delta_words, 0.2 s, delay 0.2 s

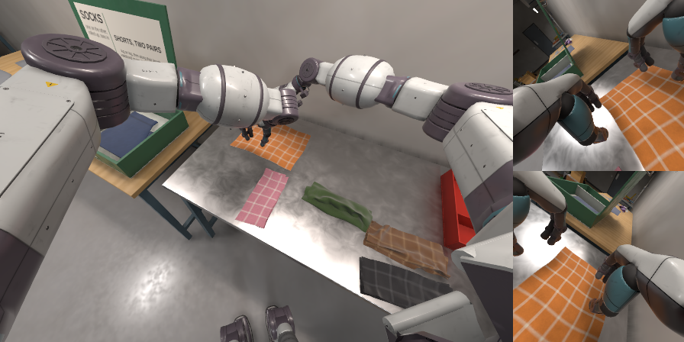R 90 553 717, -4 100 0, -91 -3 40, 50, tips 21 23 153, 30 93 154, 6 93 155. L -1 554 563, -3 100 1, 78 3 -63, 50, tips 21 -23 153, 30 -93 154, 6 -94 155. Base. Head -14 54. Camera 673, 0 81 58, 100 0 0

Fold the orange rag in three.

R right 2 down 29 away 43 cw 1 tipright 1 close 1t500500500i500500500m500500500 L down 29 away 46 tipright 1 close 1t500500500i500500500m500500500 E501500
